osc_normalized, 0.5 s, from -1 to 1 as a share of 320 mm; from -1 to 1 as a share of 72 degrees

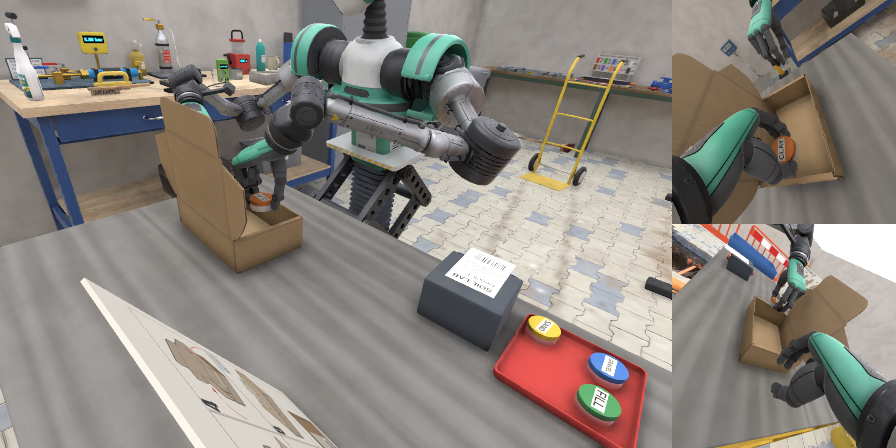R 499 -102 106, 10 28 -95, 34 89 30, 30, tips 15 24 124, 23 69 126, 6 69 125, -10 40 66, -21 39 59. L 521 158 107, 1 1 -100, -25 97 1, 37, tips 15 -21 124, 24 -72 125, 6 -75 125, -10 -43 56, -22 -42 51. Base. Camera 871 670 409, -64 -59 -49, -70 71 7

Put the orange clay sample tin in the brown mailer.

[0.000, 0.000, 0.000, 0.000, 0.000, 0.000, 0.39, 0.000, 0.000, 0.000, 0.000, 0.000, 0.000, 0.000, 0.000, 0.000, 0.000, 0.000, 0.000, 0.000, 0.000, 0.000, 0.087, -0.301, -0.008, -0.005, 0.019, -0.122, 0.53, 0.000, 0.000, 0.000, 0.000, 0.000, 0.000, 0.000, 0.000, 0.000, 0.000, 0.000, 0.000, 0.000, 0.000, 0.000, 0.000, 0.000, 0.000]
